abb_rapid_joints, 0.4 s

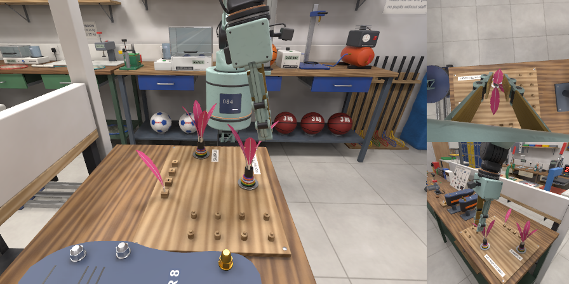R joints 2 41 96 20 43 -95, 861 44 184, 5 23 -97, 97 -22 0, 31. Torso joints 167. Camera 1383 -77 411, -89 -1 -46, -2 100 0
MoveAbsJ [2.5,40.9,95.8,20.4,42.7,-94.6], vmax, fine, tool0;
g_MoveTo 31.1;
Set_torso [166.8];

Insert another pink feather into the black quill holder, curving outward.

MoveAbsJ [2.5,40.9,96.4,20.9,41.9,-95.4], vmax, fine, tool0;
g_MoveTo 30.8;
